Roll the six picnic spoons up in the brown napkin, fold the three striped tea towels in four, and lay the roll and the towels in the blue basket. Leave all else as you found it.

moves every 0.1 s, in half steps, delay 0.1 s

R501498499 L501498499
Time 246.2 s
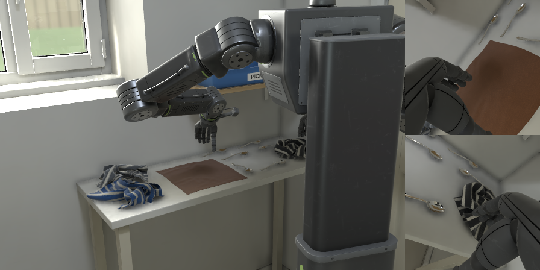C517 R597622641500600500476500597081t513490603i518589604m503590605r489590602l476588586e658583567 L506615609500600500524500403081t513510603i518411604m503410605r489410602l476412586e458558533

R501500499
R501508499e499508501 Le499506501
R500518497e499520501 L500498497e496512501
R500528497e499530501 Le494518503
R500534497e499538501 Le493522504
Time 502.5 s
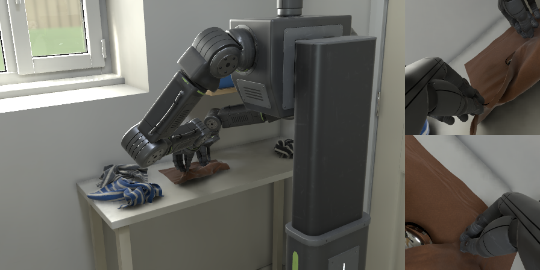C517 R499650655508598481448520583000t512534606i518541605m503542606r489544603l477547592e576581616 L485637614499599512553510416000t512463605i518455606m502459607r490462602l477460592e462586522

Rt504529486i498485493m501494496
Rt506539476i497478488m501491494
Rm501490494
Rt507533478
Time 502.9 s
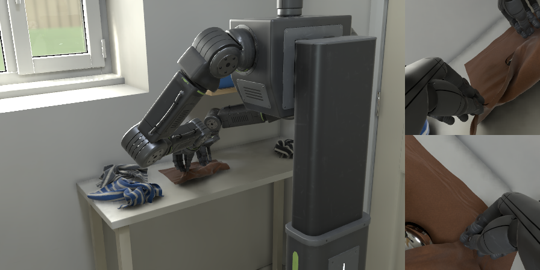C517 R499650655508598481448520583000t511542603i518541605m504541605r489539603l477540592e576581616 L485637614499599512553510416000t512463605i518455606m502459607r490462602l477460592e462586522

Rt506532479
hold
hold
hold
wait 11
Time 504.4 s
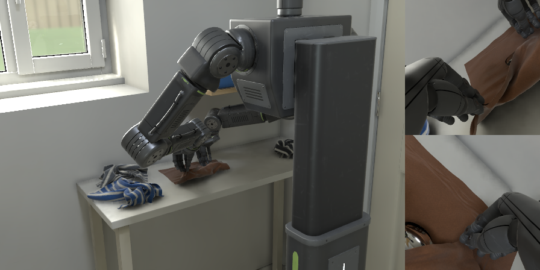C517 R499650655508598481448520583000t511542603i518540605m504541605r489539603l477540592e576581616 L485637614499599512553510416000t512463605i518455606m502459607r490462602l477460592e462586522

hold
hold
hold
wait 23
R504492496503500500500
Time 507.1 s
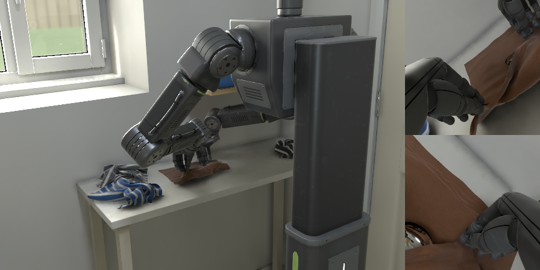C517 R499650655508598481448520583000t511542603i518540605m504541605r489539603l477540592e576581616 L485637614499599512553510416000t512463605i518455606m502459607r490462602l477460592e462586522

R506486495506500503500
R507482493510500505500
R509482492511500506500
R509480492511500506500
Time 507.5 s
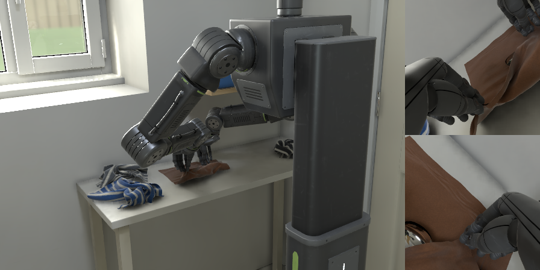C517 R500648655506599484448516584000t511542603i518540605m504541605r489539603l477540592e578582616 L485637614499599512553510416000t512463605i518455606m502459607r490462602l477460592e462586522

R509482492508500506500t502502499i499498499m500498499r500504500l500504500
R509480492508500506500t501499499i500499500m499499500
R507482493508500506500i501499500m499500500
R506486495507500504500t500500499r500501500
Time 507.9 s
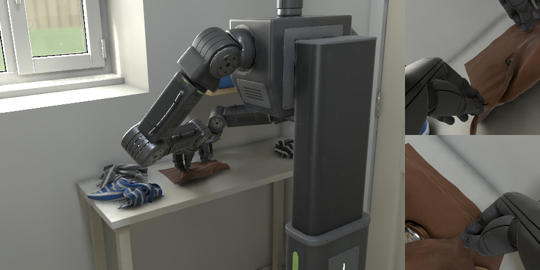C517 R501645654503599490447510584000t511539604i518543606m503542605r489542602l477543592e583584616 L485637614499599512553510416000t512463605i518455606m502459607r490462602l477460592e462586522

Rt500500499i500498499
Rt500499500i500499500
Rt500501499
Rt500502499
hold
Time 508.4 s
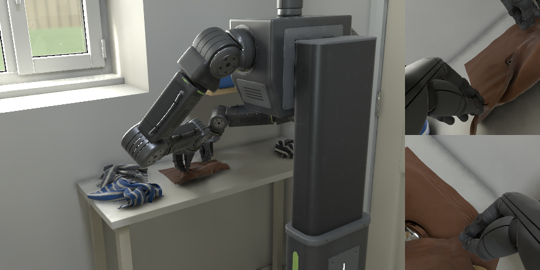C517 R501644653501600492447507585000t511538603i520542606m502541605r489542602l477544592e585585616 L485637614499599512553510416000t512463605i518455606m502459607r490462602l477460592e462586522

Rt500502499i500499500
hold
Rt500502499
Rt500502499
R503498497501500501500t500501500i499500500m500501500r500501500l500501500 L503498494
R507494496503500503500t500499500i499501500 L506498489503500500500
R510492493504500504500t500491501i500506501m500507501r500507500l499507500 L506498483
R513490493504500504500i501506501m499505501r500503500l500504500 L508498482e496496490
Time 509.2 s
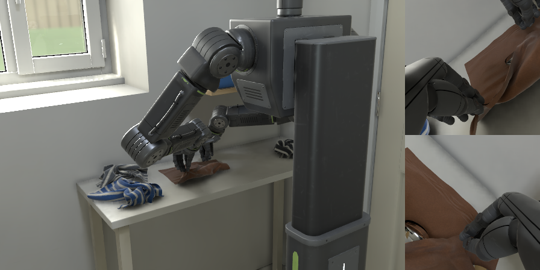C517 R502643653500600493447506585000t511537603i519543606m502542605r489543602l477545592e586585616 L486637613499599512553511416000t512463605i518455606m502459607r490462602l477460592e462586522

R513492493504500504500t500491501i500507501m500507501r500507500l500504500 L508496482501500501500e495496491
R511492495504500504500i500505500m501504500r500503500 L508496482e496496493
R509492495504500504500t500495500i499506499m501506499r500507500l500505500 L508498482501500501500
R510490493503500506500t501497500i499504499m501503499r500503500l500503500 L508498482
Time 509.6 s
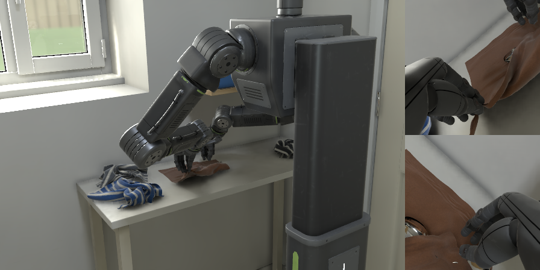C517 R504642652498600496447502585010t511528604i519551606m503550606r489550602l477550592e590586615 L487637610498599513553512416000t512463605i518455606m502459607r490462602l477460592e462585519

R511490495504500504500t501495501i499505500m500505500r500505500l500506500 L508496482
R511490495504500504500t501498501i499503500l500503500e518500505 L508496482501500501500
R511490495504500504500t501494501i499505500m500506500r500507500l500507500 L508496482
R511492495504500504500t501498500i499502500m500503500r500503500l500503500 L509498483
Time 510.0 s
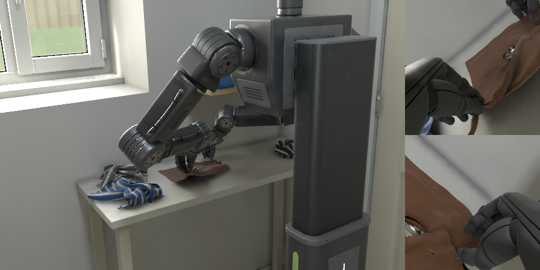C517 R505640652495600498447499585020t512523605i518556606m503555606r489555602l477556592e593586615 L488637607498599514553513416000t512463605i518455606m502459607r490462602l477460592e462585517

R510492493504500504500t500495500i500504500m500505500r500505500l500506499 L509498483501500501500
R510492493504500504500t500492500i500508500m500508500r500508500l500509499 L508498482
R509492495 L508496485
L505498490
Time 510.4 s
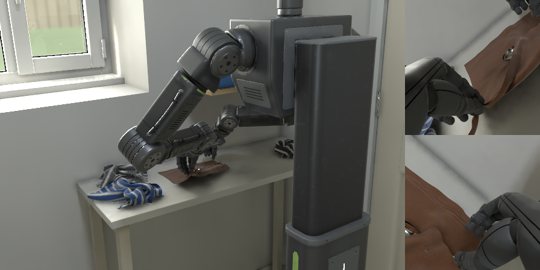C517 R507639651492600500447495585034t512517605i518563606m503563606r489563603l477564592e596587615 L489636604497599515553514416000t512463605i518455606m502459607r490462602l477460592e462586515

R503498497501500501500l500502500
hold
hold
hold
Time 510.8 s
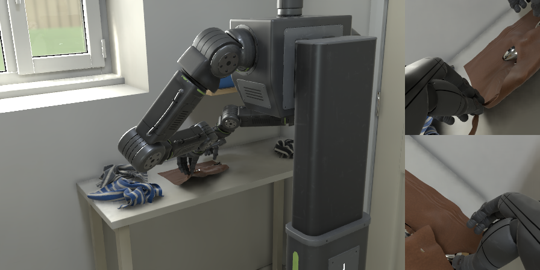C517 R507639651491600501447495585040t513513605i518566606m503566605r489566602l477568591e597587615 L489636604497599514553514416000t512463605i518455606m502459607r490462602l477460592e462586514

R497498494497500500500
R492500488496500498500t500498500i500502500m500502500r500502500l500502500
R488502487494500497500t500496500i500504500m500504500r500504500l500504500
R486504485495500494500t500498500i500501500m500502500r500501500l500501500
R488504487495500494500t500496500i500504500m500504500r500504500l500502500
